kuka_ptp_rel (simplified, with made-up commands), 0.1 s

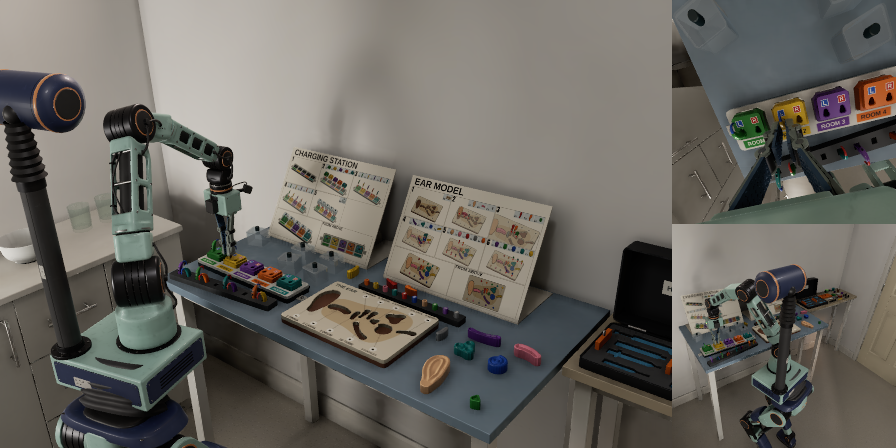R joints -37 26 -33 103 18 55 12, 495 94 72, 0 1 -100, -26 -96 -1, 8. Torso joints 289. Base. Camera -1003 -1048 935, 81 42 -40, 44 -90 -5

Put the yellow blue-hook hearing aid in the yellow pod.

GRIP(0.3)
